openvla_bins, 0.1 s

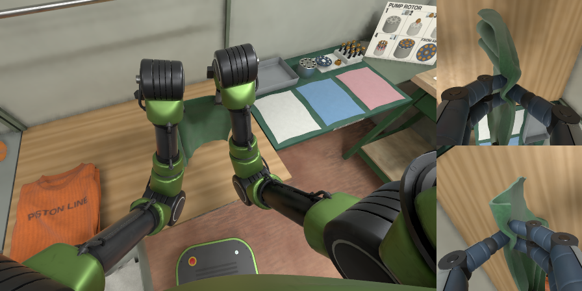R 3 -157 624, -11 31 94, 9 95 -31, 0, tips 0 -7 142, 12 8 144, -12 8 145. L -129 -122 602, 0 29 96, -35 -90 27, 0, tips 0 7 142, 12 -8 145, -12 -7 145. Base. Head -10 58. Camera 1599, 0 -53 -85

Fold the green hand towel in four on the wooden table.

128 128 128 128 128 128 1 128 128 128 128 128 128 128 128 128 128 128 128 128 128 128 0 128 128 128 128 128 128 128 128 128 128 128 128 128 128
